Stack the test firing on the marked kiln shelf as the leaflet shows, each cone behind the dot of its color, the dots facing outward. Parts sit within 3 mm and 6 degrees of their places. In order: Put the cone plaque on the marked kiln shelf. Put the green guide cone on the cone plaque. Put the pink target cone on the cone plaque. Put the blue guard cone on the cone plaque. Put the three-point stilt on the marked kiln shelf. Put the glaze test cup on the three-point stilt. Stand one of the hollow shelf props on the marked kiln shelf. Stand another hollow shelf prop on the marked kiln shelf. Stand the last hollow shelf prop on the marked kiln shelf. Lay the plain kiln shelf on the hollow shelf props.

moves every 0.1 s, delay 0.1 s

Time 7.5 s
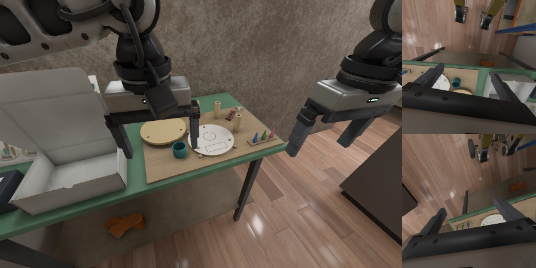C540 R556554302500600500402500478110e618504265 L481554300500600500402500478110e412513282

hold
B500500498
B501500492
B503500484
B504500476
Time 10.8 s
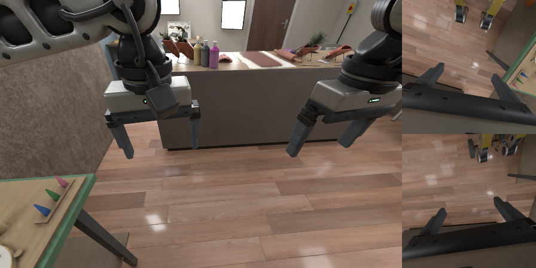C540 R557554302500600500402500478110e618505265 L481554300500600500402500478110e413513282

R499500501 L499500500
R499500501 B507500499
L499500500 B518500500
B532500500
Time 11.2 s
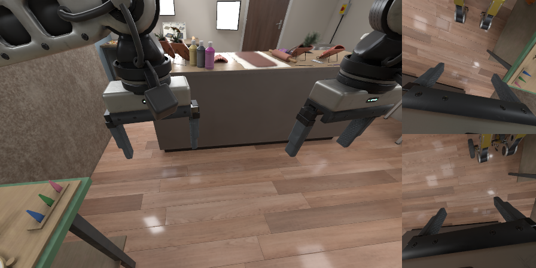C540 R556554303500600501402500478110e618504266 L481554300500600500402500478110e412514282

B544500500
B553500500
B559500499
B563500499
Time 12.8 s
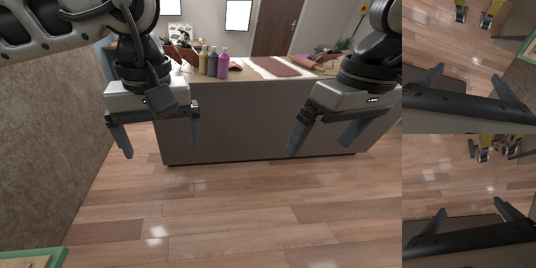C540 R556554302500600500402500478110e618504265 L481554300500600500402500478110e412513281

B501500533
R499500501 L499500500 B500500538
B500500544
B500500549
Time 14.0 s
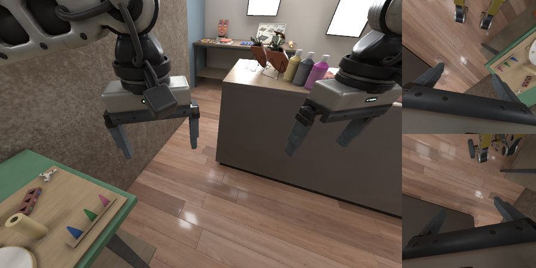C540 R556554303500600500402500478110e618504266 L480554300500600500402500478110e412513281

L499500500 B500500581
B500500583
B500500584
B500500585
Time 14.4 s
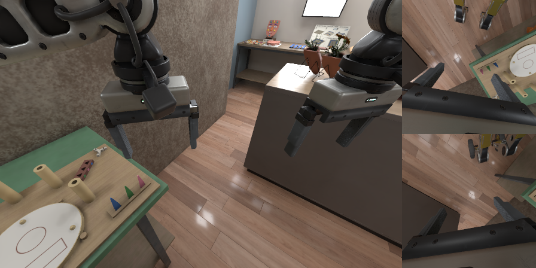C540 R556554303500600500402500478110e618504266 L480554300500600500402500478110e412513281

B500500587
B500500588
B500500587
B500500587
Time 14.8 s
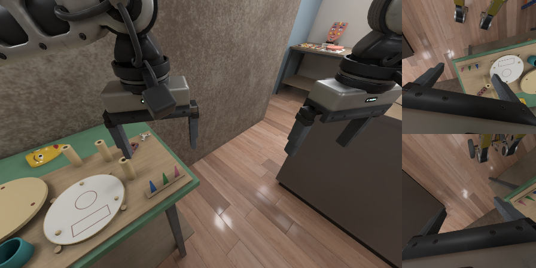C540 R556554303500600500402500478110e618504266 L480554300500600500402500478110e412513281

R500500500 B500500586
B500500585
B500500584
B500500583
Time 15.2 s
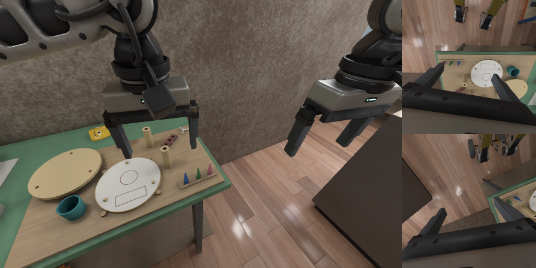C540 R556554303500600500402500478110e619503262 L480554300500600500402500478110e414513284

B500500581
B500500578
B500500575
B500500571
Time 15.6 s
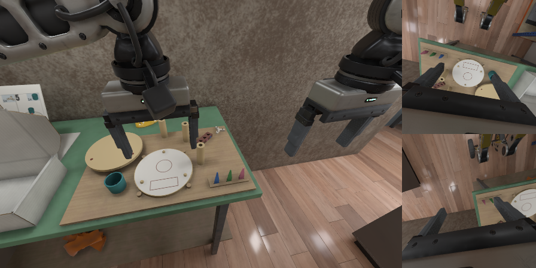C540 R556554303500600500402500478110e619503262 L480554300500600500402500478110e414513284

B500500568
B500500565
B500500561
B500500556
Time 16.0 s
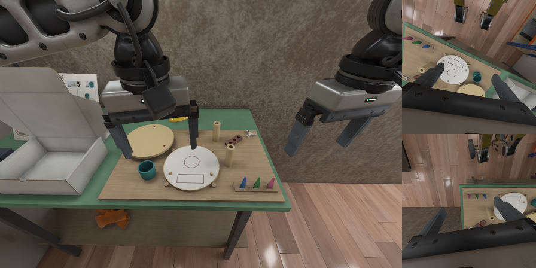C540 R556554303500600500402500478110e618503266 L480554300500600500402500478110e412513281

L501500500 B500500552
B500500547
R501500500 B500500542
B500500537
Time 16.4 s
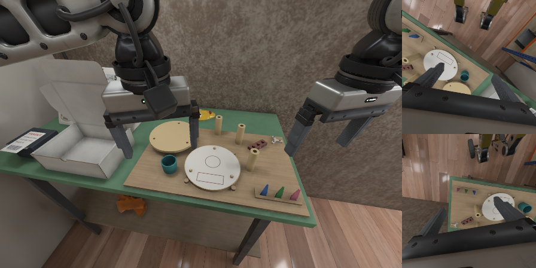C540 R556554303500600500402500478110e618504265 L481554300500600500402500478110e412513281

B500500532
B500500526
R500500499 B500500521
B500500515
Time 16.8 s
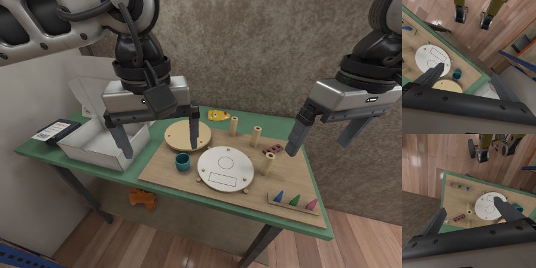C540 R556554302500600500402500478110e618504265 L480554300500600500402500478110e412513281

L501500500 B500500510
R501500500
hold
hold
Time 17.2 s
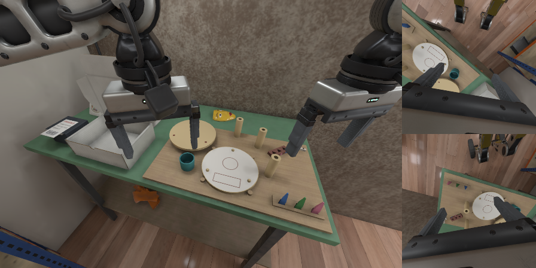C540 R556554302500600500402500478110e618504265 L481554300500600500402500478110e412513282

hold
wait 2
R501500501500501500500
R502500502500502501500
R503500503500504502500
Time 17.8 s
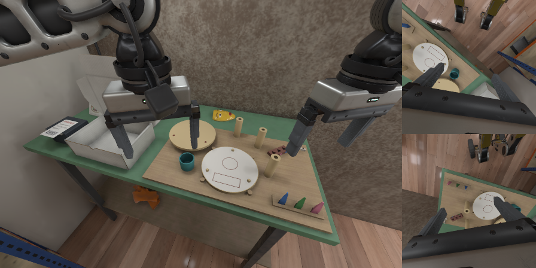C540 R557554303499600500402499480110e619505265 L481554300500600500402500478110e412513282

R505499505500506503500e503503495
R506499506500507503500e503503494
R507500507500508504500e504506493
R509501508499510505500e505508493
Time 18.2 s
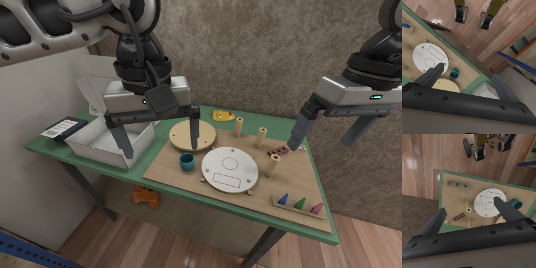C540 R559554305494600500401494489110e620507263 L481554300500600500402500478110e412513282

R510500510499512505500e506509493
R511502510499512506500e505512494
R511503511499513506500e506514493
R511504512498514507500e506515494
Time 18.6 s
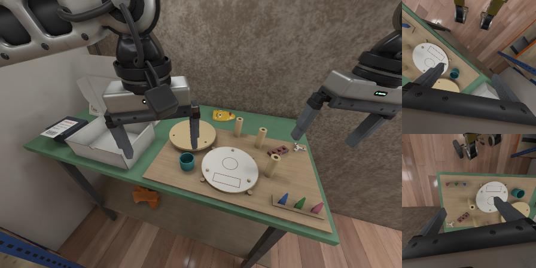C540 R564555310485599500401485508110e623512260 L481554300500600500402500478110e412513282

R512505513497514508500e505516496
R511507513497514508500e505518497
R510509513497514508500e504519499
R509511514496514508500e503519501
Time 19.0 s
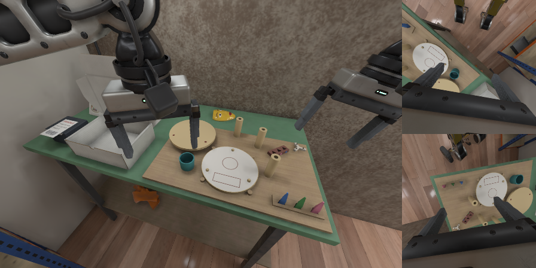C540 R568558315473596500408475529110e625520259 L481554300500600500402500478110e412513282

R508513515495513509500e502519503
R505515515494513508500e501521507
R503515516494512507500e500520509
R500517516494511507500
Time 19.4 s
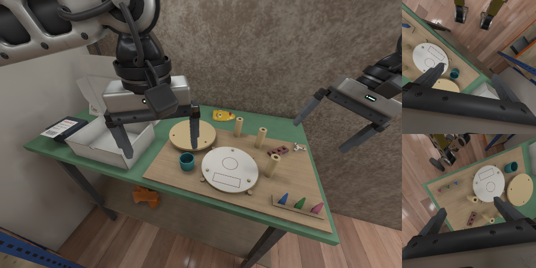C540 R571564322462592498419467548110e625529261 L481554300500600500402500478110e412513282

R498518517493510506500e498518513
R496518517493509505500e495516516 Le500497499
R495517518493508503500e495512518
R493516519493508502500e493510520
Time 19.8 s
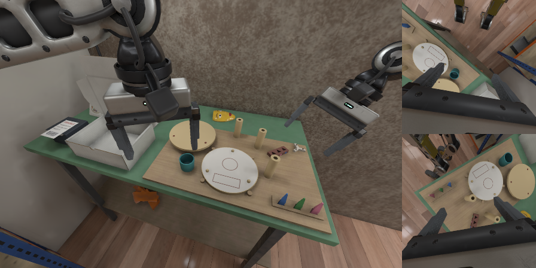C540 R569572329454589494429467562110e623536267 L481554300500600500402500478110e412513281

R492516518493507500500e492506521
R493516517494507498500e492502520
R494513518494506497500e491499520
R495511518494506496500e490498520
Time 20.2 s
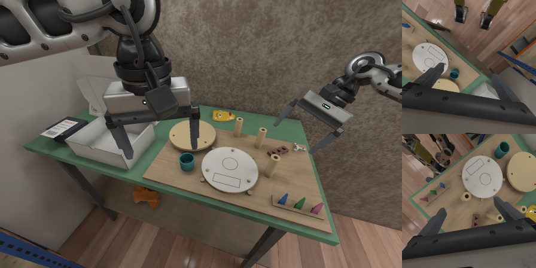C540 R566578337455589490435475572110e619537277 L481554300500600500402500478110e412513281

R497509517495506495500e490493520
R499507517497506493500e490492518
R501504517498506492500e490490517
R503503516498506492500e490487515 Le500500500
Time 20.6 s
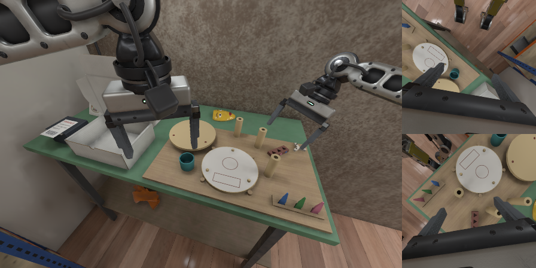C540 R565581344463592488440486579110e614534285 L481554300500600500402500478110e412513281

R506501516499506491500e490485513
R509498516500506491500e490485512
R511496515500506491500e491484510
R512494514501506491500e492485508
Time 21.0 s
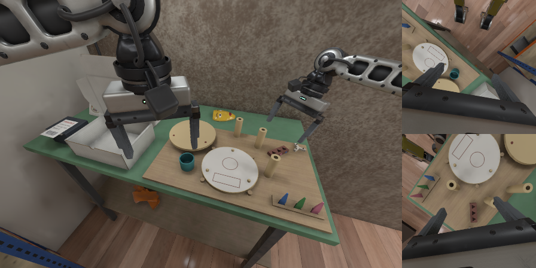C540 R569580351474596490446494584110e610527290 L481554300500600500402500478110e412513281

R513493513501506491500e492484507
R513493512501506492500e493486505
R513491510501505493500e494487504
R512492508502504494500e496488502
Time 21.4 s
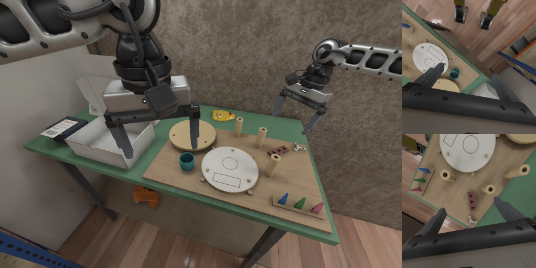C540 R574577356484599493453499588110e607521292 L481554300500600500402500478110e412513281

R511492507502504494500e496488501
R509493506501504495500
R507495505501503497500
R505497503501502498500
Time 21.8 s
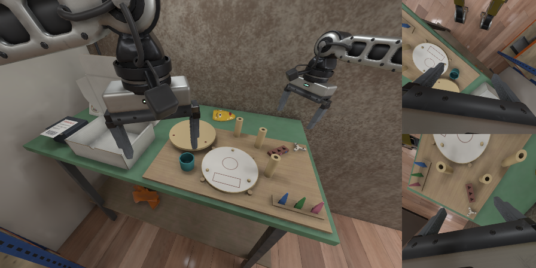C540 R578574359491599496458500591110e606518293 L481554300500600500402500478110e412513281

hold
R501499500
R500500500
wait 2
R500506500500500500460
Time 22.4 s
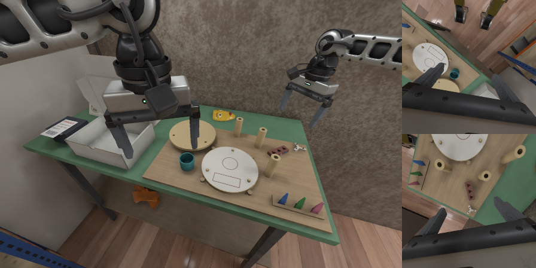C540 R579573359492600496458500591110e606517293 L481554300500600500402500478110e412513281

R500515500500500500460
R500528500500500500460
R500538500500500500476e500509502
R500545500e498509504
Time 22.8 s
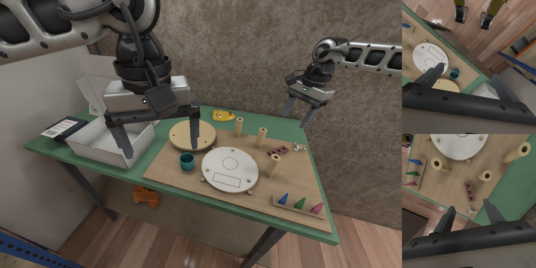C540 R579582359492600496458500591052e606521293 L481554300500600500402500478110e412513281

R500547500e497513506
R500546500
R500542500
R500531500
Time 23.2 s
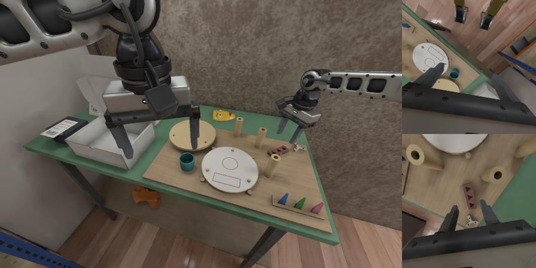C540 R579602359492600496458500591050e604527296 L481554300500600500402500478110e412513281

R500519500
R500509500
R500503500
hold
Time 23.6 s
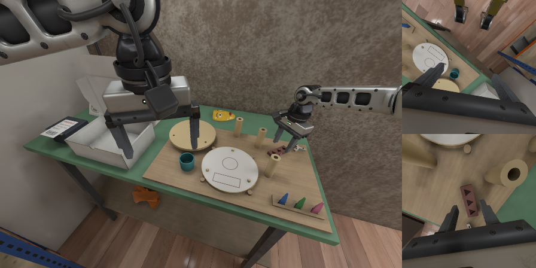C540 R579609359492600496458500591050e604529297 L481554300500600500402500478110e412513281

hold
hold
R500503501
R499508501
R499515501
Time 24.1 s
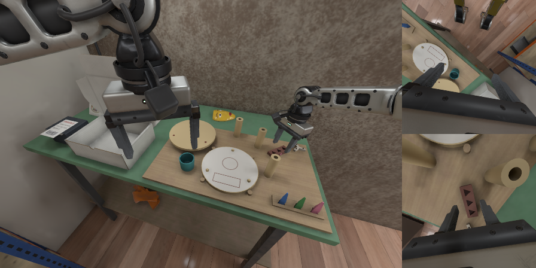C540 R579611359492600496458500591050e603529297 L481554300500600500402500478110e412513281

R499519500
R499517500
R500511500
R500505500
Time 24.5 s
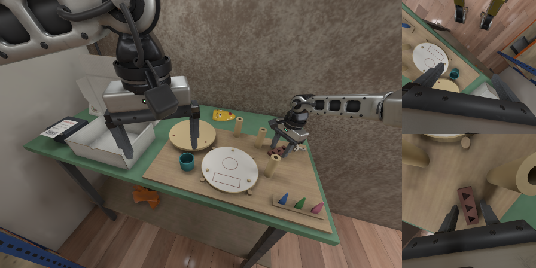C540 R578617359492600496458500591050e602532299 L481554300500600500402500478110e412513281

hold
R500500500
hold
R500500500500500500460
R500500500500500500460
R500500500500500500460
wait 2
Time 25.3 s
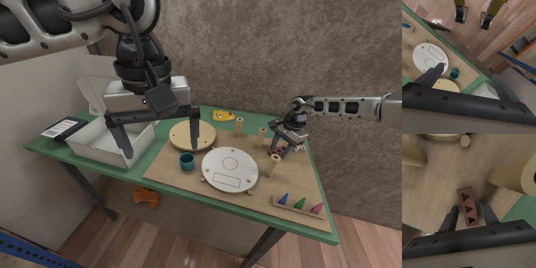C540 R578618359492600496458500591045e602533299 L481554300500600500402500478110e412513281

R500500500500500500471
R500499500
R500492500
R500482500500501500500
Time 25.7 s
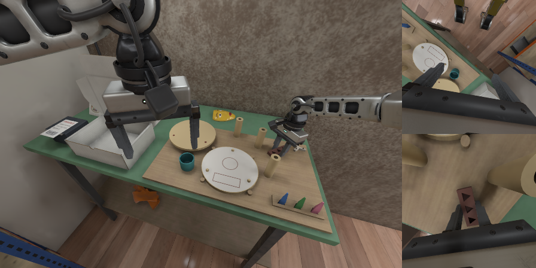C540 R578617359492600496458500591030e602532298 L481554300500600500402500478110e412513281

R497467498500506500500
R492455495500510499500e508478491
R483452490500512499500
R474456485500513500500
